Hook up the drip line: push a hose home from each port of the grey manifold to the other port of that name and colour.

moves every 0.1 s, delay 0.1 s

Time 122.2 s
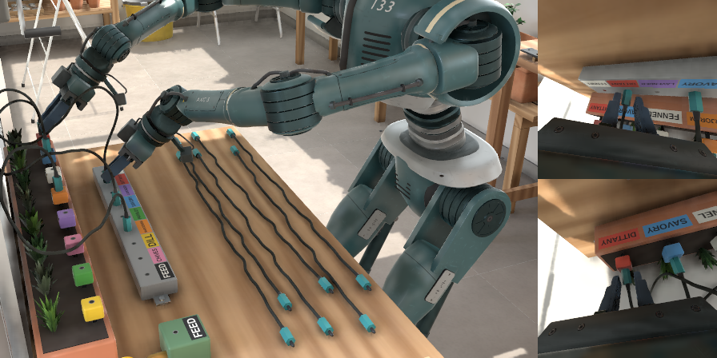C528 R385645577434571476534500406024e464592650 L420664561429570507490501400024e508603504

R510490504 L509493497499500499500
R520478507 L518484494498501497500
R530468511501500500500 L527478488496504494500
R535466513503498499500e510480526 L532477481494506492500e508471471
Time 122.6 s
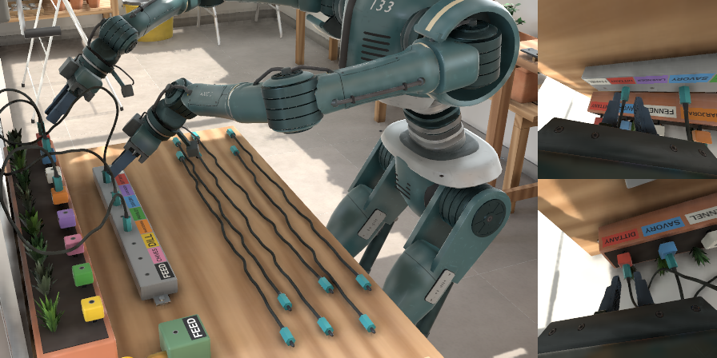C528 R393637580434571476534500406024e466588657 L427658559433574507488498401024e509598498

R533474511507494497500e508480518 L532480475492507490500e509469471
R529485508512491494500 L530483473491508488500
R524494505515489493500 L527487472491508487500
R521497503515489493500 L525490472491508487500
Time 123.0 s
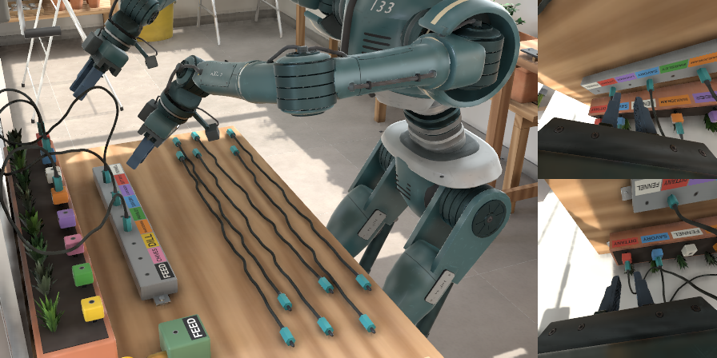C528 R405629583441579480545511411024e468581662 L439650548445583504477489403024e514587487

R519499503515489493500 L523491472490508487500
R518500503515489493500 L522491472490508487500
R517501503515489493500 L520493473491508488500e509483490
R517501503515489493500 L519494473491508488500e508487491
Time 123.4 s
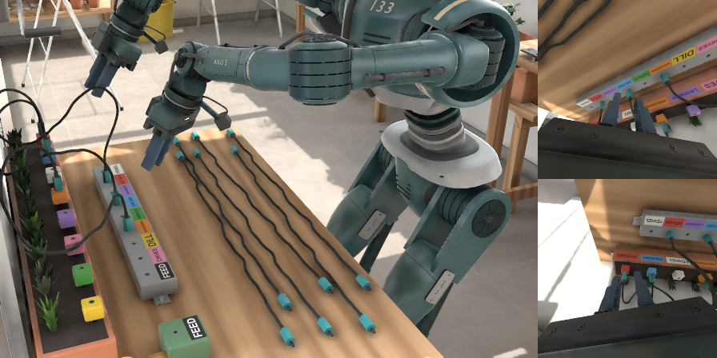C528 R413629584452587489560524424024e468578659 L448647536461592497463481409024e518580482

R516501503514489493500 L519494472491508487500e507488493
R516501503514489493500 L520495472491508487500e507490493
R516502503515489493500 L520497471490508488500
R516502503515488493500 L520497471490508488500
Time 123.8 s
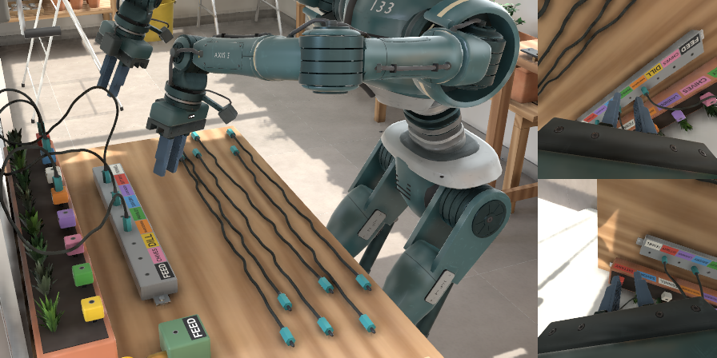C528 R420629586462592501574531441024e467575655 L456645524476596488449477417024e521576478

R516504503515488493500 L521499469491508488500
R516506504515489493500 L521500469491508488500
R516507504515489493500 L522502468490508488500
R516508503514489494500 L523503468490508488500
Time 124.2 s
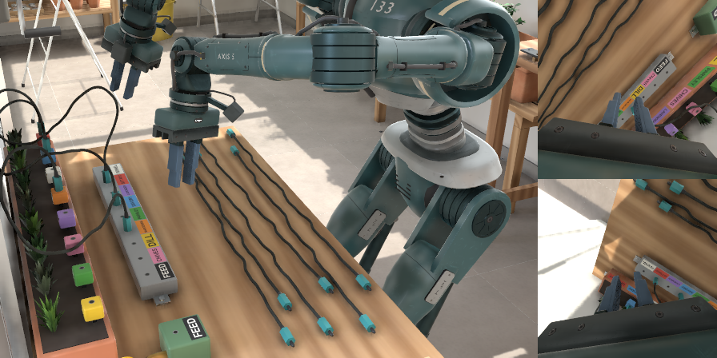C528 R426631587470594515586534462024e466573650 L465644511491597477435477427024e525575474

R517511504515489494500e498496485 L524505467491507488500e508495492
R518513503515489493500 L524506466491507488500
R518514503515489493500 L525508464490508488500
R518516504514489493500 L526510464490508487500
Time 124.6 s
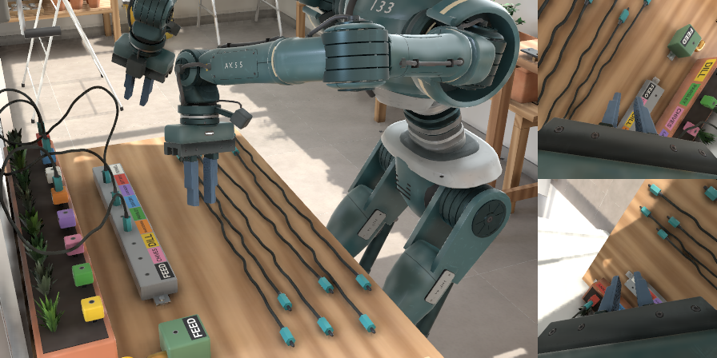C528 R434636589475592531594531484024e464573643 L475647497504593464424480439024e529574470

R518518504514489493500 L527512464491508487500
R519520504515489493500 L528513463491508488500e511501490
R519522503515489494500 L528515462490508488500e511502490
R519524503515488494500 L528516462490508489500e510503491
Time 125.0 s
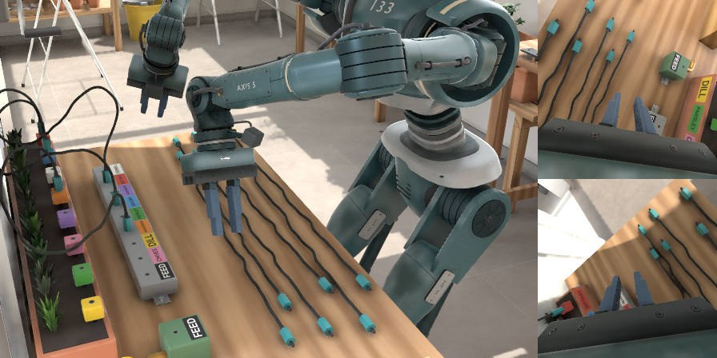C528 R442644590478586546597522505024e463575636 L487652481515586451414487450024e533575466

R519526503514488493500 L528517463491507489500
R520527503514489493500 L526517465492507490500
R518526503513490494500 L523516470493506491500
R516525503512491495500 L520514474494505492500
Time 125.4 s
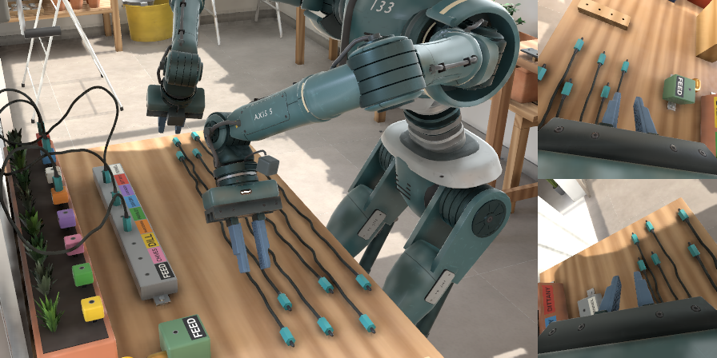C528 R449655592477578559596510524024e462581628 L497659467521577440408494461024e538577462

R513522502509493496500 L516511479495504494500e510513491
R511518502507495497500 L512509484496503495500
R508514501506496497500 L509507488
R506510501504497498500 L506505492498501498500
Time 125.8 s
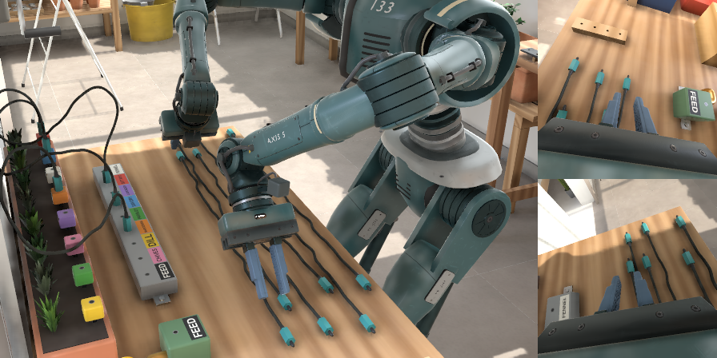C528 R454663593476571566594502533024e462587622 L503663460524572434406499465024e541581459

R503505500502498499500 L504503496
L501501499
hold
hold
hold
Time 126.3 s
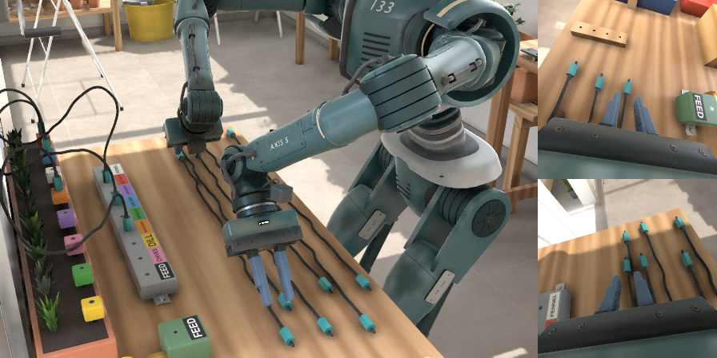C528 R455664593475570566594500535024e462588621 L504664459524571434406500465024e541582459

R496503508e499498507 L503504492
R493507516e499498512 L505508484e510509493
R492511520e499501514 L506513482e513517491
R493513518500501500500 L506515484500500499500
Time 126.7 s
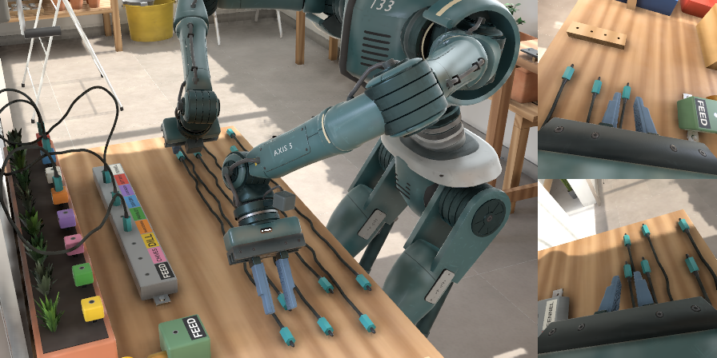C528 R453666598475571566594500535024e462588624 L505667454524571434406500465024e544585457

R494512514 L504514488
R496512509 L503513493e503511498
R498510504 L501511497e503512497
R499507501 L501507499e503509498
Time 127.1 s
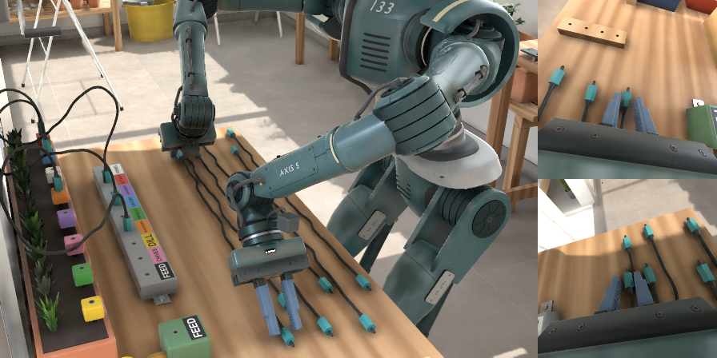C528 R451671602476571566594500534024e462589627 L507672450525571434406500465024e546588456

L500503500e502504500
Le502502499
hold
hold
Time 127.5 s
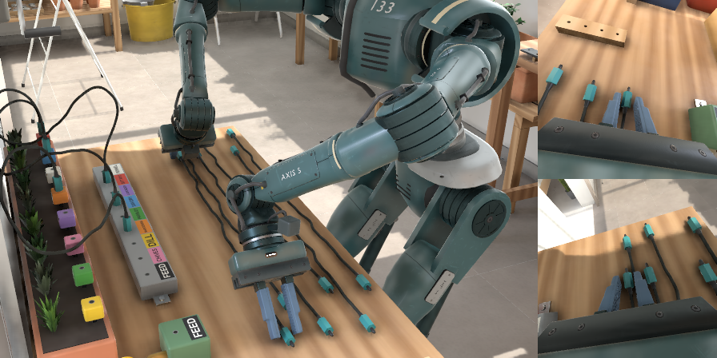C528 R451671602476570567594500534024e462590627 L506672450524571433406500466024e546591456

hold
hold
R501493497
R502484493
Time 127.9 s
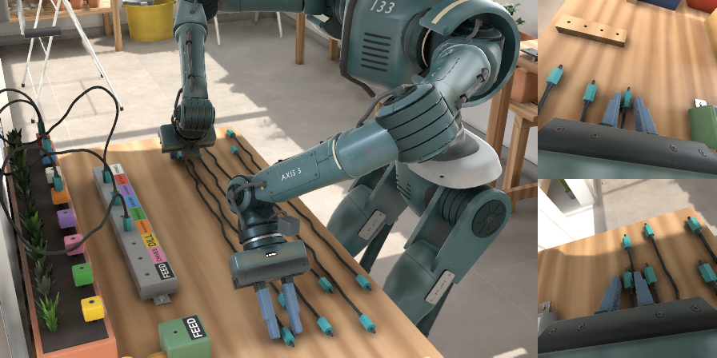C528 R451671602476570567594500534024e462590627 L506672450525570433406500466024e546591456

R504480487
R506483483
R506489483
R505493486
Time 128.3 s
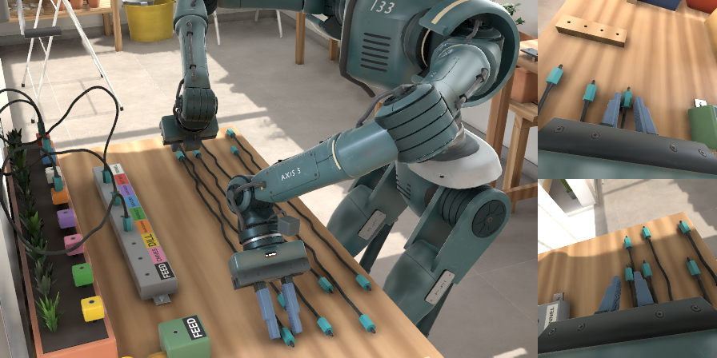C528 R453664597475571566594500534024e462587625 L506672450525570433406500465024e546591456

R504496489
R502498493
hold
R500500499
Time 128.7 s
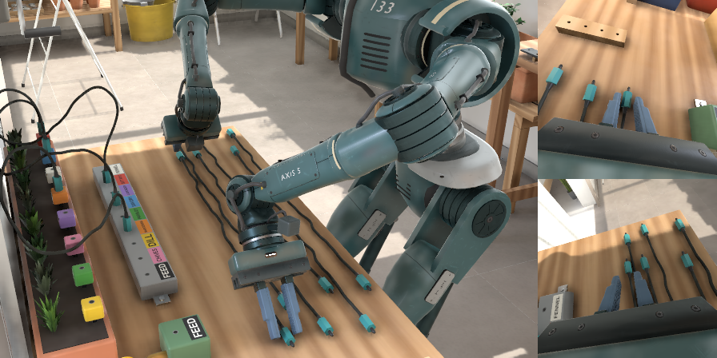C528 R454662593476571566594500534024e462587621 L506672450525570433406500465024e546591456

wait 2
R498505507
R495509515e499499509
R493514519e499501512
R493515517
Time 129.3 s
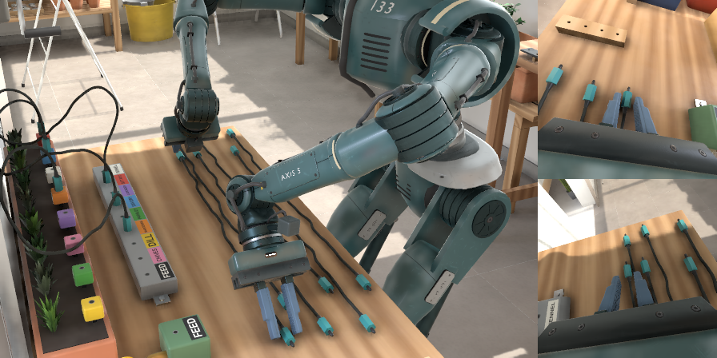C528 R453666598476571566594501534024e462587624 L506672450525570433406500465024e547591456

R495515513
R497513508
R498510504
R500507501
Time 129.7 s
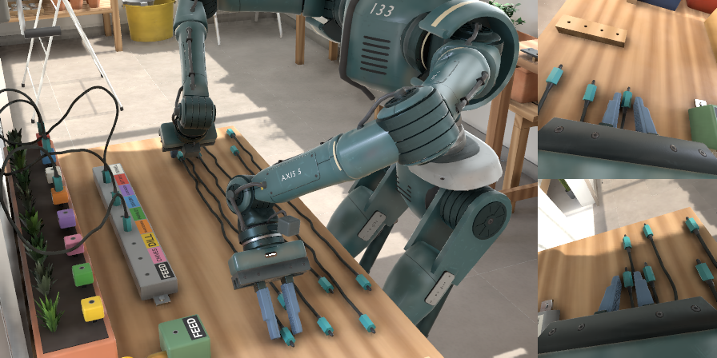C528 R451671602476571566594500534024e462590626 L506672450525570433406500465024e547591455

hold
R500503500
hold
hold
R501493497
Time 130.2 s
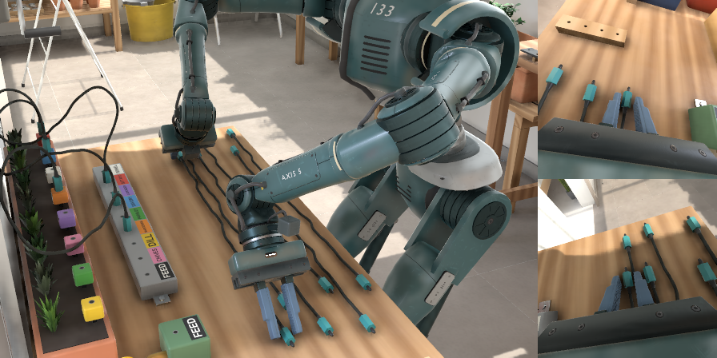C528 R451671602476570567594500534024e462590626 L506672450525570433406500465024e547591455

R503484493
R505480487
R506484483
R506489483
